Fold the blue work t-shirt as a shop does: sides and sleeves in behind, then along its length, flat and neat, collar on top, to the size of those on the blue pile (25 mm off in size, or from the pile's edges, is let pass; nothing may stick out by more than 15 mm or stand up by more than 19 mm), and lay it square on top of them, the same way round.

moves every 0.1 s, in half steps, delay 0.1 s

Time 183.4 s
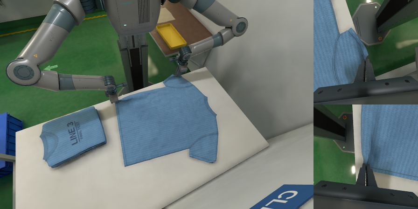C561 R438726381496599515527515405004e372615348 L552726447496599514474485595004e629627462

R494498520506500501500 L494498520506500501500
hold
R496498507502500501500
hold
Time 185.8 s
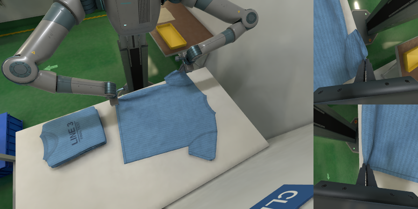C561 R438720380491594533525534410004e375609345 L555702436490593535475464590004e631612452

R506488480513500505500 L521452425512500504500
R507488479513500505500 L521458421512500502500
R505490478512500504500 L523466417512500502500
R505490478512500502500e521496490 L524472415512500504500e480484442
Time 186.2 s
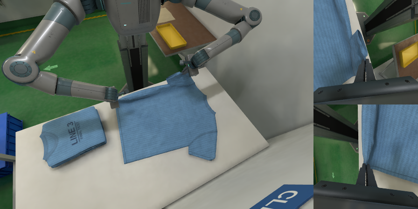C561 R439718377489591540524542412004e377608344 L558694424488590541476457587004e630607445

R505492478512500504500 L523478413510500503500e479486440
R506494476512500504500 L523484413510500503500e476490438
R508496477512500504500 L524492411508500502500e472496436
R508498477512500504500 L524498411508500502500
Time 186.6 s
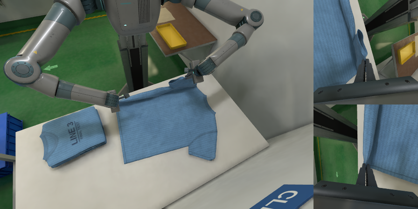C561 R440717373487588546523548415004e380608343 L562690410487587547477451584004e627605436

R506500476512500504500 L526506412506500501500
R506502476512500502500 L525512414506500501500
R506504476512500502500 L524518415506500501500
R507504479512500504500 L523526417506500501500
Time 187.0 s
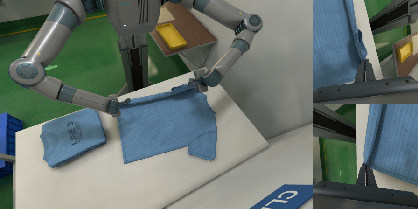C561 R441717369485584552523554419004e383609342 L566691396485585551477447582004e622606427

R506506480510500503500 L521532421
R506508480510500503500 L522538423504500500500
R506508480510500503500 L522544428e448524439
R505510482510500503500 L519550433502500501500
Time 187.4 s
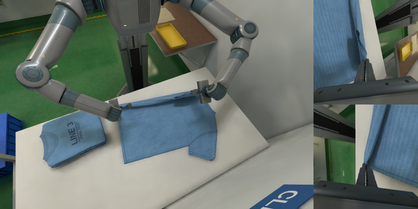C561 R442718365484581557522559422004e387612342 L569695383485583554478444579004e616609418

R506510485510500503500 L518554439502502501500
R505512487510500503500 L515558445
R504514488510500503500 L515562449503500499500
R504514488510500503500 L511564456
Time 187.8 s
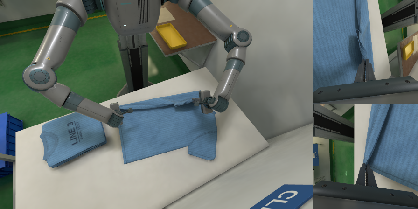C561 R443720362483577562521564426004e391615341 L572704372484581556479442578004e607614409

R502514492508500502500 L510564464
R501512494508500502500 L508560472
R500512496 L506554480
R502510496505500503500 L505546487
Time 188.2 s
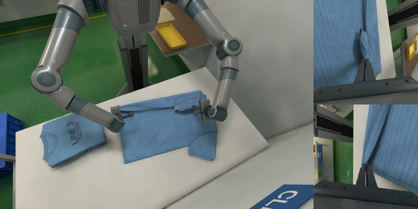C561 R444722360482573566520568429004e395619342 L574714365484580557478441577004e598621403

R501508498 L502538492
R500506500504500502500 L501530494
L501522498
R499502502 L500514500
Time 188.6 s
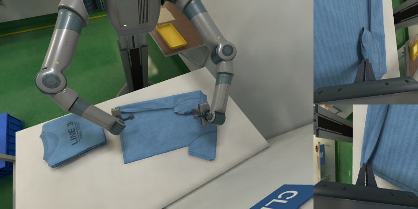C561 R444724359481571568519570431004e397621342 L575722363484581557478441578004e592627400

hold
hold
hold
hold
hold
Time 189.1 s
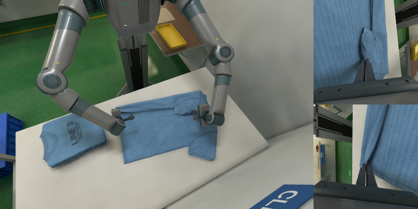C561 R444724359481571568519570431004e397621342 L575723363484581557478441578004e591627400

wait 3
R500500500 L499502502
R502502496 L499504502
R501504494 L499508502
R501504494502500501510 L500508504500502500510
R501500498500500500508 L498504508500502500508
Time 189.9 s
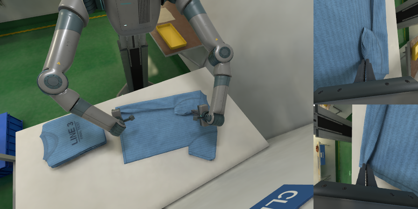C561 R444725358481571568519570431009e398622342 L575724362484581557478441578004e590628400

R500496504500500500506e511496497 L497498510500500500507
R498490508 L496492512
R497490510500500500508 L496490512500500500512e504492500
R497488510 L496490512e504490500
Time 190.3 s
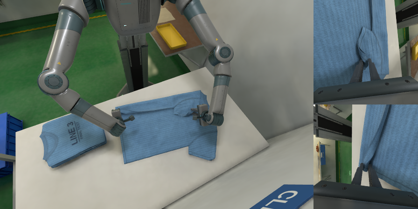C561 R444724359481571568519570432028e398621341 L575724364484581557478441578028e591628400

R496490512500500500508 L496490512500500500508
R496490512 L496490512
R496490512500500500508 L495490513500500500508
R496490512 L497490514
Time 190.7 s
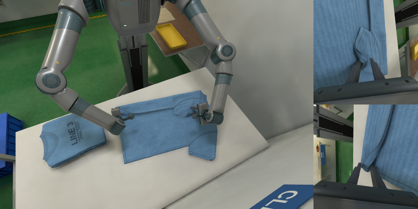C561 R444723360481571568519571432043e397620341 L574723365484581557478441578044e593626401

R497490510 L498490512
R498492508
hold
hold
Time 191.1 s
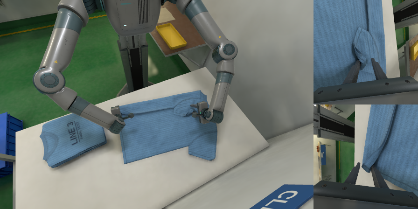C561 R443722361481571568519571432044e396619341 L574722366485581557478441578044e595625402

L498498504
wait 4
R499500502494500499500 L499498502494500499500
R500500500486500497500 L500500500488500496500
R497502501472500492500 L500502500479500493500
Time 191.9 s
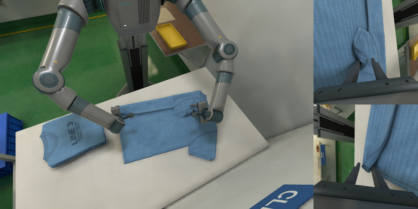C561 R443722361481572567519570431044e396619341 L574722367485581556478442578044e596625403

R499504502463500490500 L500504500471500491500
R499506502457500487500 L500504500466500491500
R501506498455500486500e456460502 L501504498462500491500
R502506496455500486500 L502504496462500491500
